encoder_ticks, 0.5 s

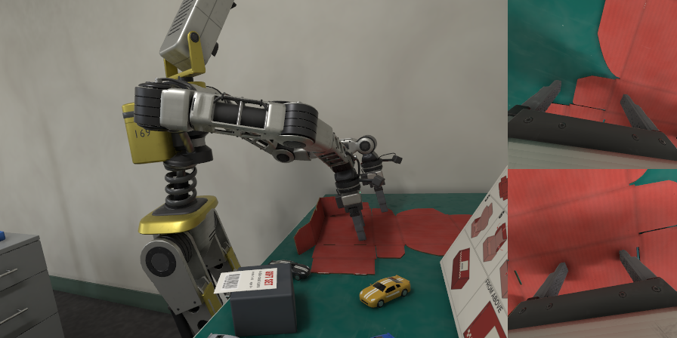R joints 76 -5 -113 63 75 -63 83, 475 54 16, 18 -2 -98, -12 -99 0, 96. L joints 46 23 -38 61 42 -81 11, 572 240 30, 17 -6 -98, -12 -99 4, 110. Torso joints 452. Base. Camera 365 -880 379, -19 97 -16, 98 17 -13
2912,1995,762,2760,2907,1335,2991,96,2566,2311,1615,2737,2522,1123,2174,110,452,0,0,2048

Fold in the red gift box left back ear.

2894,1986,756,2733,2902,1347,2980,96,2557,2287,1602,2726,2510,1141,2175,110,451,0,0,2048
